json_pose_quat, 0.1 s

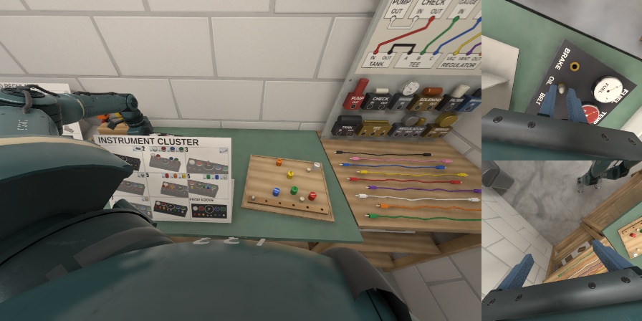R 314 -475 446, 0 0 -100, 0 100 0, 110. L 361 678 80, 1 0 -100, 80 60 0, 20. Base. Head 31 47. Camera 98 41 580, 58 35 -73, 52 -86 0
{"right": {"position": [0.314, -0.475, 0.446], "rotation": [0.001, 0.000, 1.000, -0.001], "gripper": 0.110}, "left": {"position": [0.361, 0.678, 0.080], "rotation": [0.004, 0.450, 0.893, 0.000], "gripper": 0.020}, "base": [0.000, 0.000, 0.000], "head": [0.541, 0.821]}

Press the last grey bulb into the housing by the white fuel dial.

{"right": {"position": [0.313, -0.475, 0.445]}, "left": {"position": [0.374, 0.671, 0.102], "rotation": [0.004, 0.481, 0.877, 0.001]}, "head": [0.540, 0.820]}
